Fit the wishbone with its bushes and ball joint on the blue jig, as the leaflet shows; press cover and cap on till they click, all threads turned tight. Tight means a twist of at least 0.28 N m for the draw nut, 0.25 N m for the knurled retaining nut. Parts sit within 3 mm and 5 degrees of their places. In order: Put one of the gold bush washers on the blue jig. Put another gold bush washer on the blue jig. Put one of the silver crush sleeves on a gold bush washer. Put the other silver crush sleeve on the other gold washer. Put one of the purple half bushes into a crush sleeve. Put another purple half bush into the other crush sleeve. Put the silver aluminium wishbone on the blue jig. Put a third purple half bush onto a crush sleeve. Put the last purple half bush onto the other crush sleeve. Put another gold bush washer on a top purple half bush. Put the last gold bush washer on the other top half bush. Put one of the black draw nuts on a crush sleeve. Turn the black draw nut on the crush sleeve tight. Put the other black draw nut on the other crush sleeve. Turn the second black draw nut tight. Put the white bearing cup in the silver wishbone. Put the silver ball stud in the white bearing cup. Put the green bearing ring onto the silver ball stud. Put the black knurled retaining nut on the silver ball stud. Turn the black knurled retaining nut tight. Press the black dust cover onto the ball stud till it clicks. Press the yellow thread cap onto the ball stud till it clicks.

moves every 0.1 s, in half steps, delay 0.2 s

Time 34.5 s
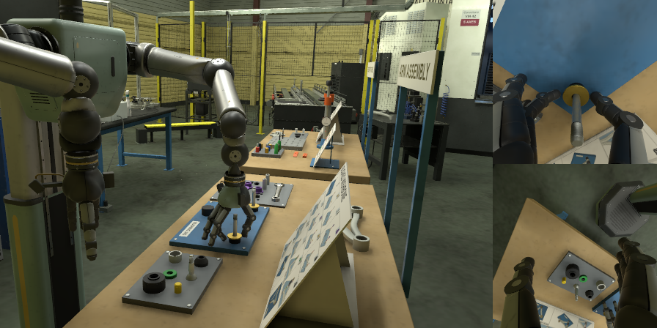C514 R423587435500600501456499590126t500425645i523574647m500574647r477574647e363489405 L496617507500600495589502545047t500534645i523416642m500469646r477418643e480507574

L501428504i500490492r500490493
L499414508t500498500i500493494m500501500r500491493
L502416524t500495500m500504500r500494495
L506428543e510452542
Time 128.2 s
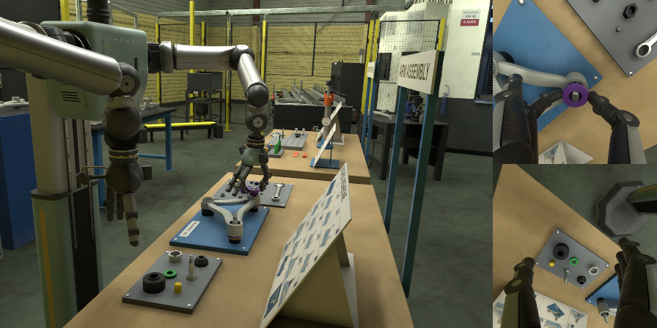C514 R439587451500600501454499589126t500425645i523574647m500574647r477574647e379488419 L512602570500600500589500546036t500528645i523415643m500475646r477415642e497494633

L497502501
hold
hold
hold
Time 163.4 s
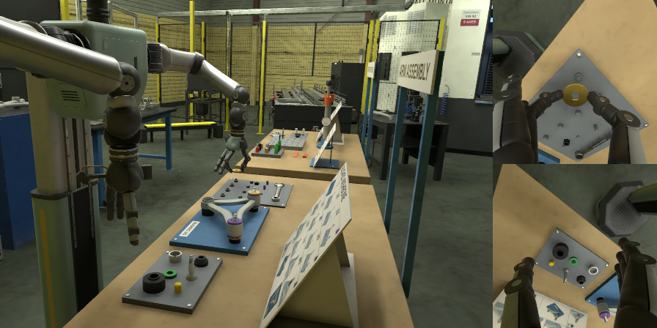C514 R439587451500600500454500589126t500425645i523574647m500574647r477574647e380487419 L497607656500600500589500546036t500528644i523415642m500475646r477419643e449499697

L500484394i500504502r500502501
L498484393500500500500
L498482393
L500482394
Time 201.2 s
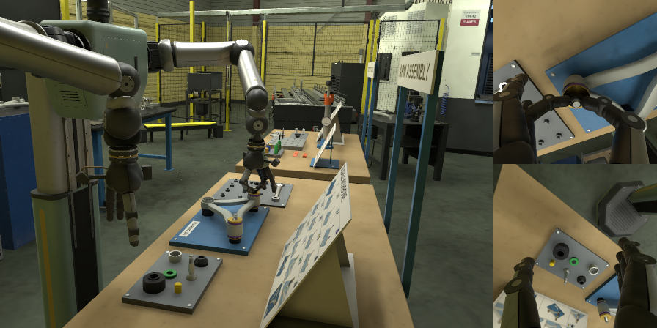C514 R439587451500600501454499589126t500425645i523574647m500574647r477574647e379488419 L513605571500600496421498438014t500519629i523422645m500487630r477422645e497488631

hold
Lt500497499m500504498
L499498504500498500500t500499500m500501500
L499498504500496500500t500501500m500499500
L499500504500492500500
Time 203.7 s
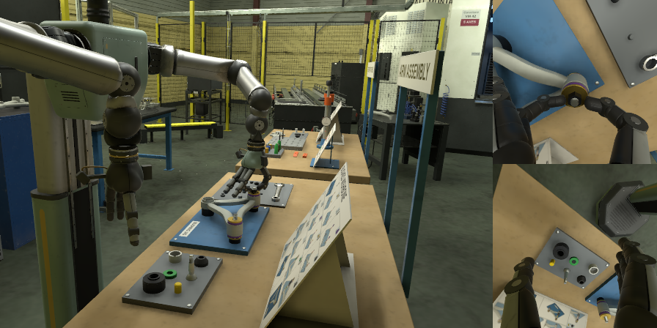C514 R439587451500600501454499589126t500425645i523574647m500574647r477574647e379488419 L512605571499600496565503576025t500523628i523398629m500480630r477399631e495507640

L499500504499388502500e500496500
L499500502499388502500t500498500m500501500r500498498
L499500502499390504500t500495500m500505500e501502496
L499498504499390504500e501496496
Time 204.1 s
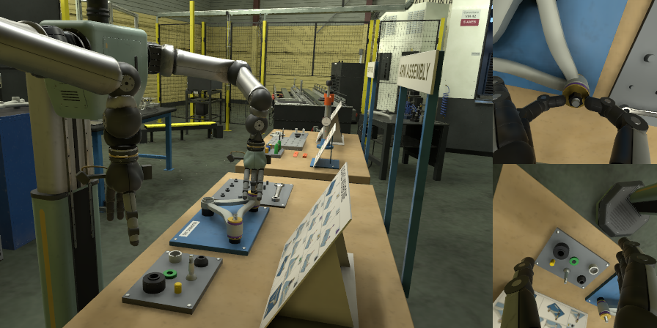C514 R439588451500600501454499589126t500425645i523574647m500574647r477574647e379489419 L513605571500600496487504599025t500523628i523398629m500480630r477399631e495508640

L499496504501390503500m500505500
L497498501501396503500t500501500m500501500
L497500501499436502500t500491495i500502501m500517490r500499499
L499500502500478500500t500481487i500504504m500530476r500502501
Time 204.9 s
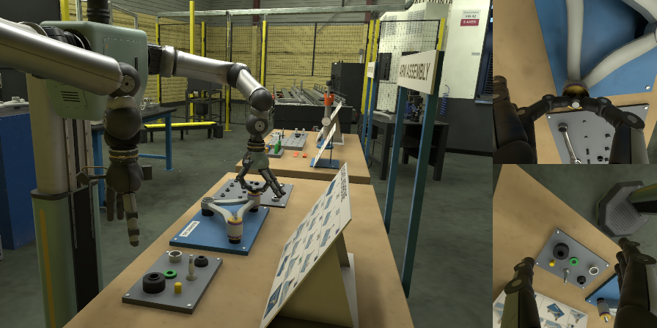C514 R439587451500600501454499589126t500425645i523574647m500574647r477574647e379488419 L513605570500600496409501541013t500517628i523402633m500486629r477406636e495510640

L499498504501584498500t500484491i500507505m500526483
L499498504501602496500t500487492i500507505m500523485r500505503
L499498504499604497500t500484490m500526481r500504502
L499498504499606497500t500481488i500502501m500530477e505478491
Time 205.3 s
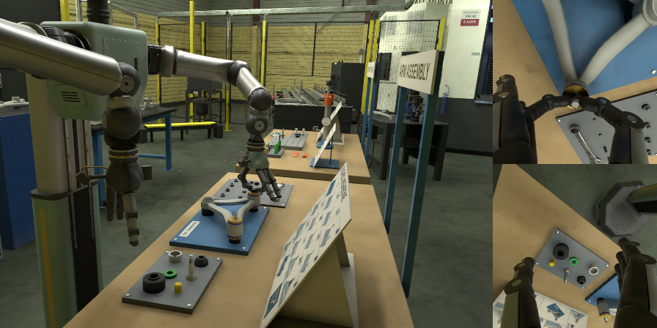C514 R439587451500600501454499589126t500425645i523574647m500574647r477574647e379488419 L513605570500600496433503574013t500517628i523410639m500486630r477414642e495507639

Re504494499 L499498504501604498500t500479485m500532472r500501500
L499498504501604498500t500477483i500499499m500535468r500501500
L499498502499604497500t500475480m500537463r500502501
L499498502499604496500i500495497r500503501
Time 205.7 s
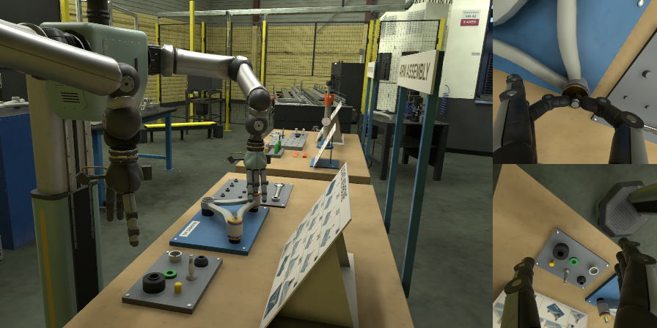C514 R439587451500600501454499589126t500425645i523574647m500574647r477574647e379488419 L513605570499600496506504600013t500516628i523416643m500486630r477418643e496502638

L499498504499604496500r500503501
L501498504501604498500
L501498504501604498500r500502501e505476485
L499498504499604496500
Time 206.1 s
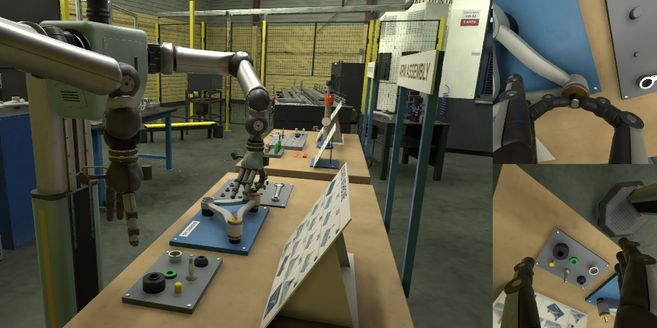C514 R439587451500600501454499589126t500425645i523574647m500574647r477574647e379488419 L512605571500600496575503566013t500516628i523413641m500486630r477421645e497499637

L499498504499604496500
L501498504499604497500e502478484
L501498504499604497500
L501498504499604496500
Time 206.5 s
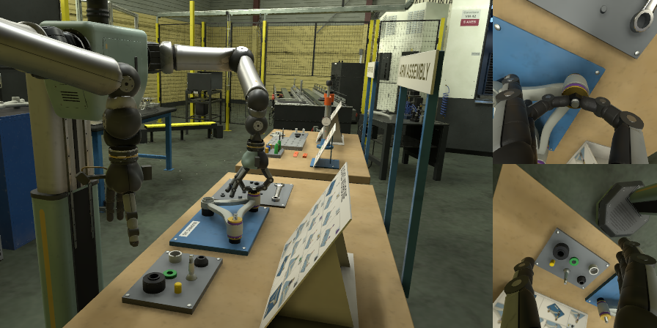C514 R439587451500600501454499589126t500425645i523574647m500574647r477574647e379488419 L512605571500600497600500494013t500516628i523412640m500486630r477422645e497493634

L501498504499600496500
L501498504499576497500
L499498504499546497500e500502500
L499498504499532497500
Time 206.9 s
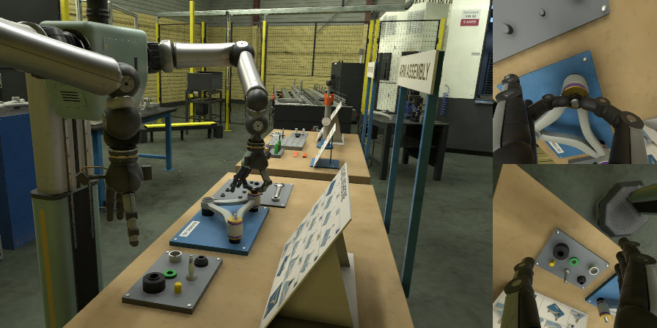C514 R439587451500600501454499589126t500425645i523574647m500574647r477574647e379488419 L513605571500600497569498428013t500516629i523411640m500486630r477423645e497489632

L499498504498532499500
L499498504498532499500
L499498504498530499500
L499498504499522497500
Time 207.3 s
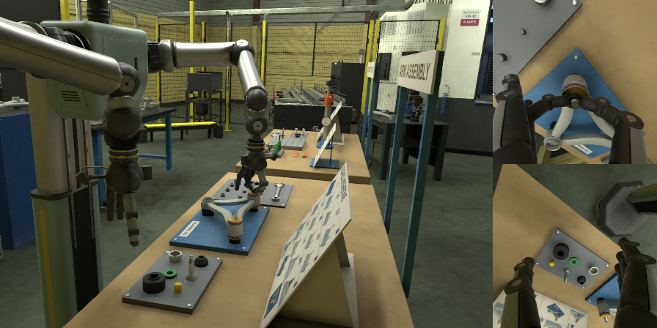C514 R439587451500600501454499589126t500425645i523574647m500574647r477574647e379488419 L513605571500600497548497412013t500516629i523411640m500486630r477423645e497489632

L499498504499514497500
L501498504498512499500
L501498504500512500500
L499498504500512500500e501508504
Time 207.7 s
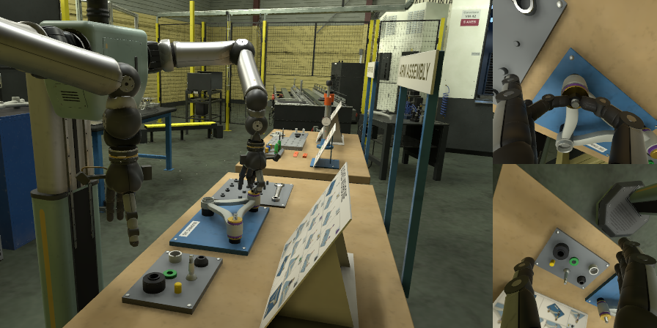C514 R439587451500600501454499589126t500425645i523574647m500574647r477574647e379488419 L513605570500600497535497406013t500516629i523411640m500486630r477423645e497488631

L499498504498512499500
L499498504498512499500
L499498504498512499500e499508508
L499498504498512499500
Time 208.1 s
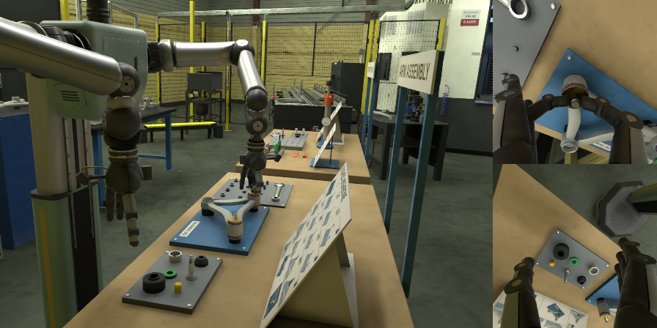C514 R439587451500600501454499589126t500425645i523574647m500574647r477574647e379488419 L513605571500600497527497404013t500516629i523411640m500486630r477423645e497489632

L499498504498512499500
L499498504500512500500
L499498504500512500500
L499498504498512499500
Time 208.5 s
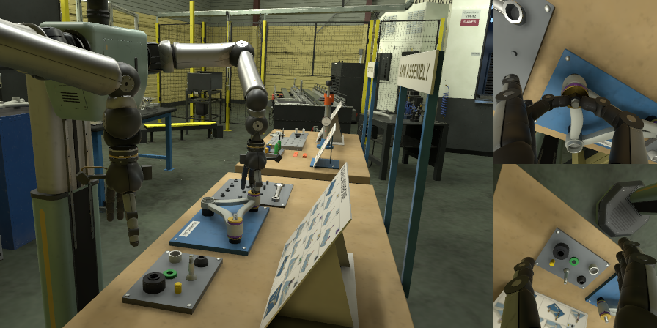C514 R439587451500600501454499589126t500425645i523574647m500574647r477574647e379488419 L513605571500600497520497402013t500516629i523411640m500486630r477423645e497490632

L499498504498512499500
L499498504500498500500
hold
hold
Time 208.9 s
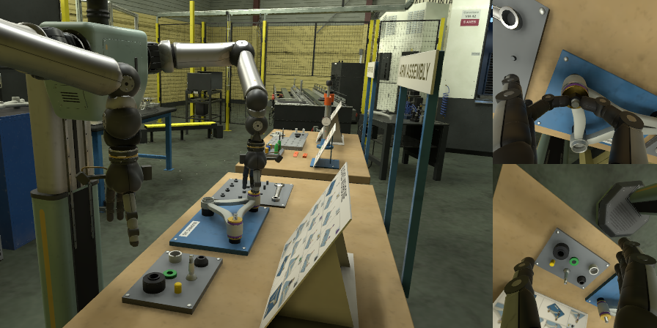C514 R439587451500600501454499589126t500425645i523574647m500574647r477574647e379488419 L513605571500600497514497401013t500516629i523411640m500486630r477423645e497490632

hold
hold
L499498504500514500500
L499498504500528500500
L499498504498532499500
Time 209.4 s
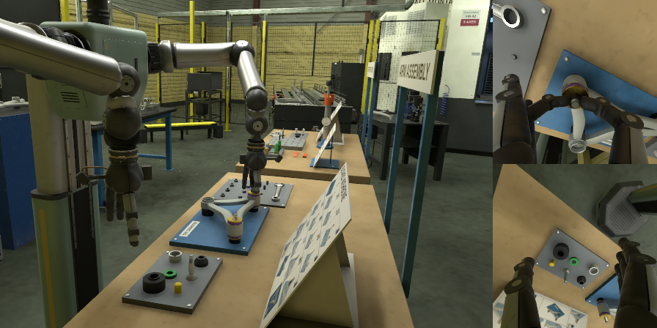C514 R439587451500600501454499589126t500425645i523574647m500574647r477574647e379488419 L513605570500600497515497401013t500516629i523411640m500486630r477423645e497490631

L499498504498532499500e500502500
L499498504498522499500
hold
hold
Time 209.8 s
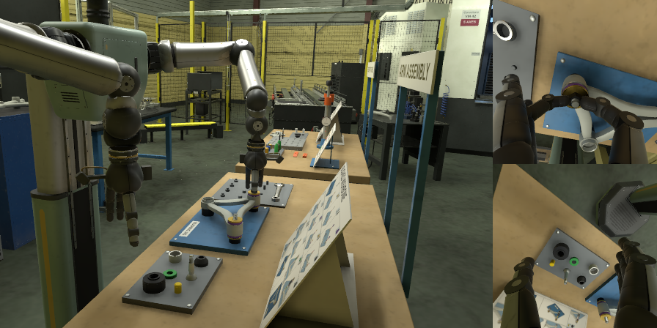C514 R439587451500600501454499589126t500425645i523574647m500574647r477574647e379488419 L513605570500600497494497400013t500516629i523411640m500485631r477423645e497489631

Lt500480485m500532474
Lt500492496m500513494
Lt500501500m500501500
Lm500499500
Lt500501500
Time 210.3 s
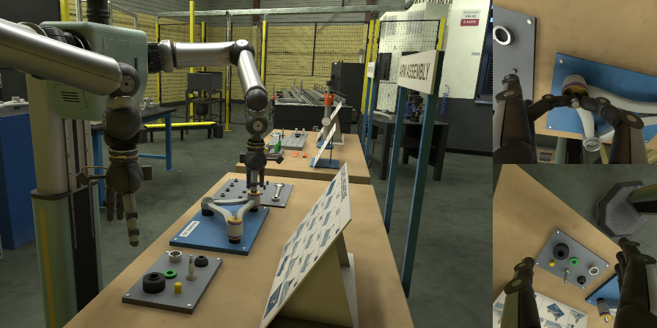C514 R439587451500600501454499589126t500425645i523574647m500574647r477574647e379488419 L513605570500600497493497400014t500517629i523411640m500486631r477423645e497489632

hold
Lt500502499m500497499
Lt500506499i500495497m500493499r500492496
Lt500507499i500494496r500486492
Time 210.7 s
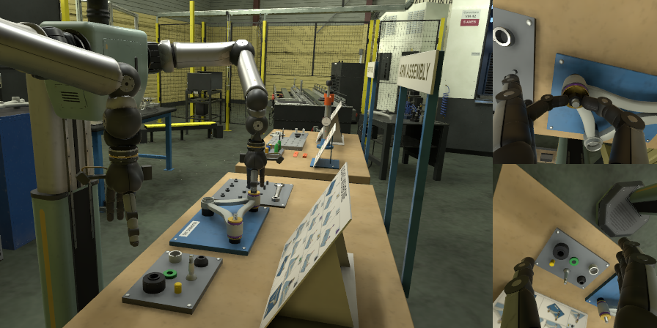C514 R439587451500600501454499589126t500425645i523574647m500574647r477574647e379488419 L513605571500600497492497400018t500519629i523411640m500484631r477423645e497489632

Lt500504500i500489492m500496500r500486492
Lt500501500m500499500r500487491
Li500493494r500489492
L499496502t500499500r500491493
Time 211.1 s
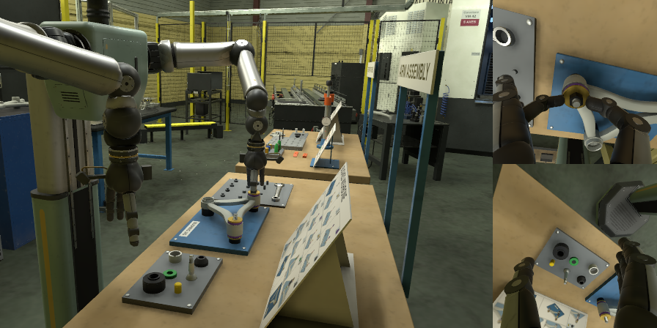C514 R439587451500600501454499589126t500425645i523574647m500574647r477574647e379488419 L513605571500600497492497400029t500525628i523404635m500478630r477408637e497489632

L499478504r500494495
L499460508500498500500t500500501i500496496m500499500r500496497
L499462519500484500500
L500474534500464500500
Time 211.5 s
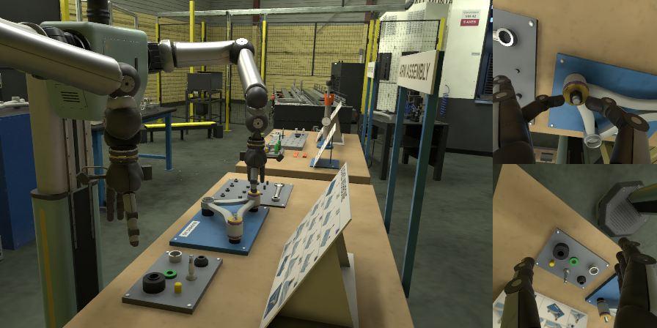C514 R439587451500600501454499589126t500425645i523574647m500574647r477574647e379488419 L513601571500600497493497400028t500524628i523402633m500478630r477399630e497487633

L500494558500442500500
L503508573500424500500
L503516584499414502500
L503516586499412502500i500496496
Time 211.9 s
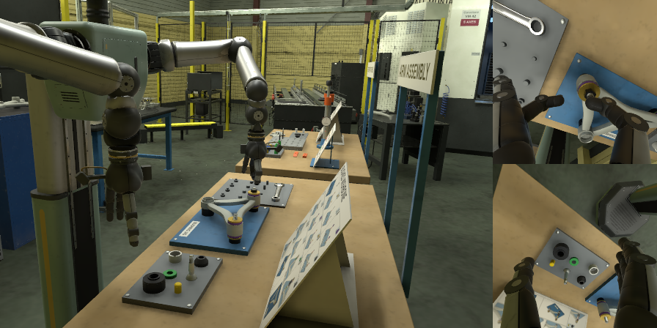C514 R439587451500600501454499589126t500425645i523574647m500574647r477574647e379488419 L514598582501600497533497406029t500524629i523403634m500477630r477397629e494488645

L502516584500414500500
L502516584502414501500e472514558
L502516582502414501500
L505516580502414501500i500496497
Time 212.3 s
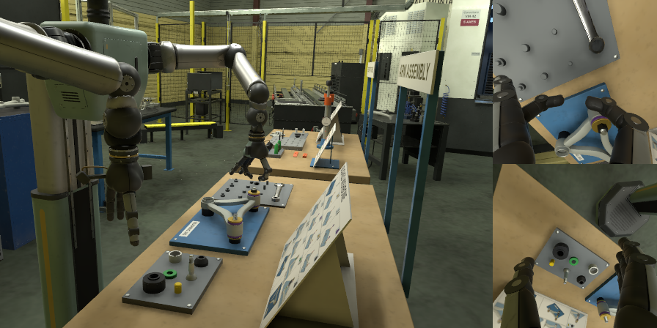C514 R439587451500600501454499589126t500425645i523574647m500574647r477574647e379488419 L515602601501600498584498446029t500524629i523403634m500477630r477397629e488492660

L503518584500414500500
L503516584500414500500
L503516584502412501500i500496496
L504516582502414501500e470510536
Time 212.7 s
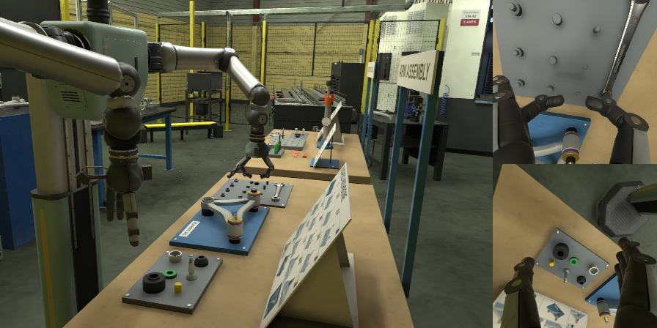C514 R439587451500600501454499589126t500425645i523574647m500574647r477574647e379488419 L517606619501600498600499508029t500524629i523401632m500477630r477397629e480496673

L504518582502414501500i500496497e469510533
L505516580500414500500i500498498e469512531
L502516582500414500500i500497497e470512530
L503516580502416501500e475506521
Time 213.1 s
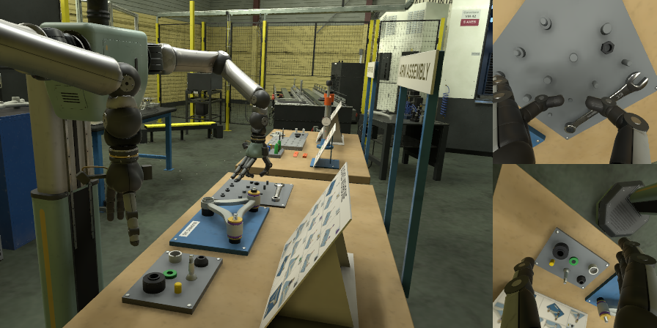C514 R439587451500600501454499589126t500425645i523574647m500574647r477574647e379489419 L518610637501600500573500568029t500524629i523399631m500477630r477397629e472499681

L503518573502420501500
L503518563503430499500
L501522539501458498500
L499524519500484500500
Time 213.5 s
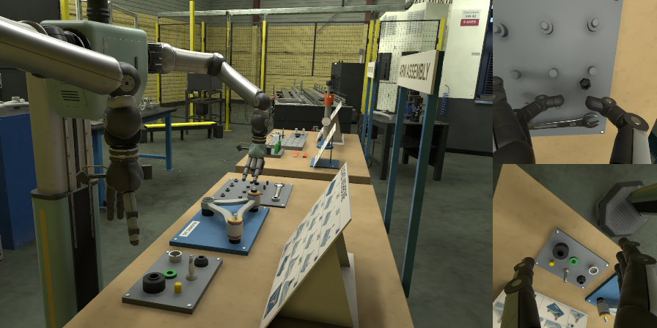C514 R439587451500600500454499589126t500425645i523574647m500574647r477574647e380488419 L519614653500600500523500597029t500524629i523398629m500477630r477397629e467501685

L498518506500496500500
L497508501
hold
hold
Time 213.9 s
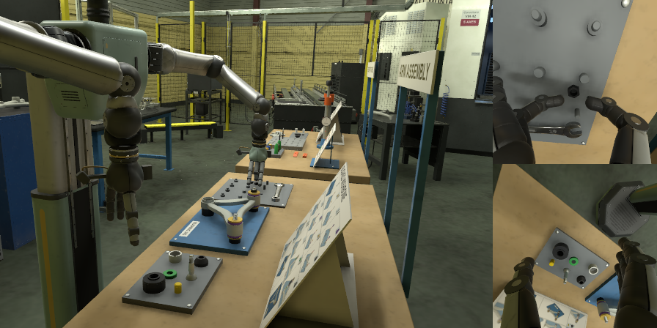C514 R439587451500600501454499589126t500425645i523574647m500574647r477574647e379488419 L520619655500600500515500599029t500524629i523398629m500477630r477397629e467503685

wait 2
L499500497
hold
L499498497
hold
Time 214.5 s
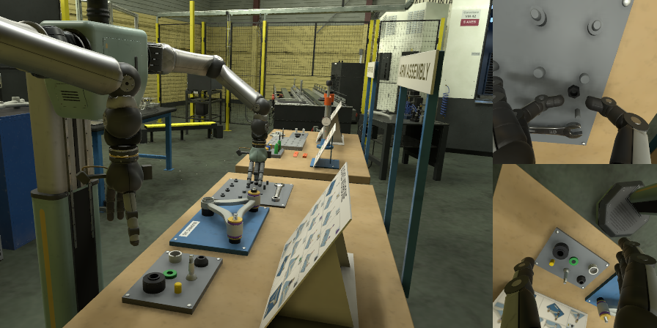C514 R439587451500600501454499589126t500425645i523574647m500574647r477574647e379488419 L520619655500600500515500599029t500524629i523398629m500477630r477397629e468503685

hold
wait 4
L496510499
L494522498
L496526501
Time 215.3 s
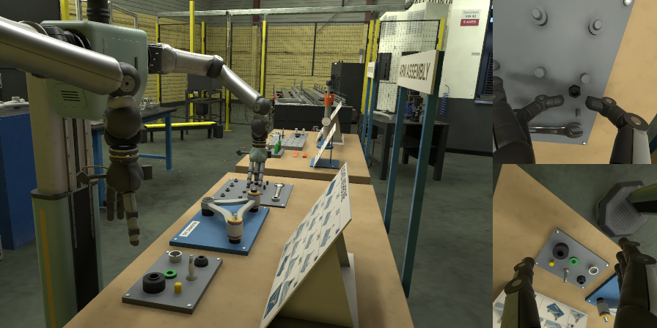C514 R439587451500600501454499589126t500425645i523574647m500574647r477574647e379488419 L520620655500600500515500599029t500524629i523398629m500477630r477397629e468503685

L497522501
L498512499
hold
Lt500499500m500501501
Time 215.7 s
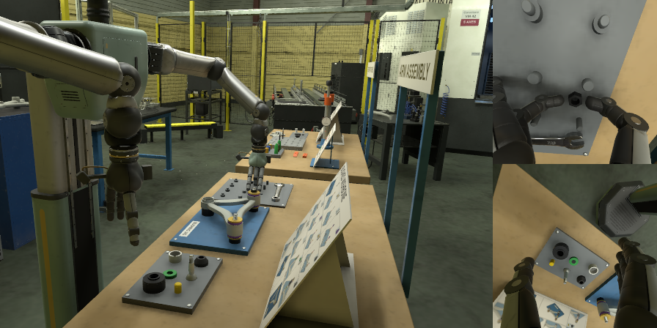C514 R439587451500600501454499589126t500425645i523574647m500574647r477574647e379488419 L519624655500600500515500599029t500524629i523398629m500477630r477397629e469505683

Lt500495500m500504501
hold
Lm500505500
L497500501t500497500m500505500
Lm500505500
